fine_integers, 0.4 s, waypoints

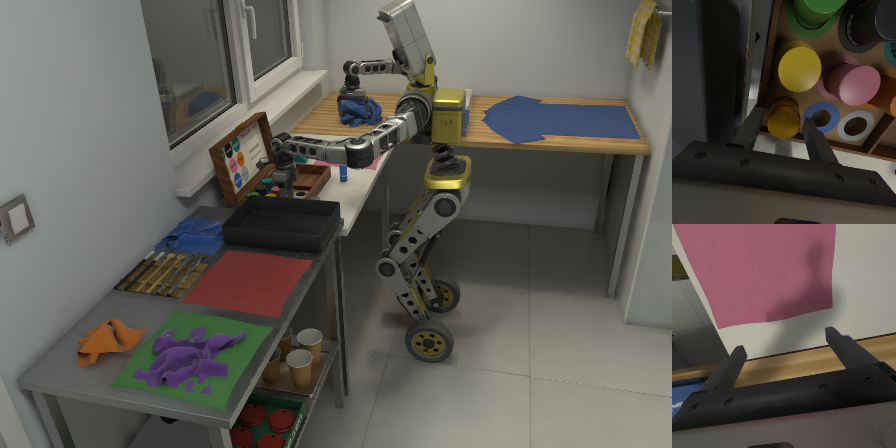R 386 -320 142, 0 0 -100, 100 0 0, 110. L 447 431 75, 0 0 -100, 0 -100 0, 55. Base. Camera -242 2148 959, 25 -84 -48, -96 -26 -5
38615,-31978,14169,-22207,-22211,-72,11000,44750,43068,7463,31415,-16,11,5465,0,0,0

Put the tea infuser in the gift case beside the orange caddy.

38609,-31984,14166,-22205,-22207,-75,11000,44591,43047,11173,31402,-16,5,5465,-15,0,0
